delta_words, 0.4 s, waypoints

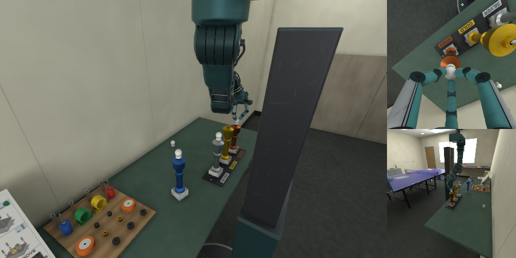R 257 442 982, 0 100 0, -99 0 10, 20, tips 0 -20 153, 15 9 152, -15 8 151. Base. Camera 697, 0 47 88, 100 -1 0

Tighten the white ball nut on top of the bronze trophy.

R right 2 down 1 ccw 51 open 3t500501499i502501500m498501502 B500500500
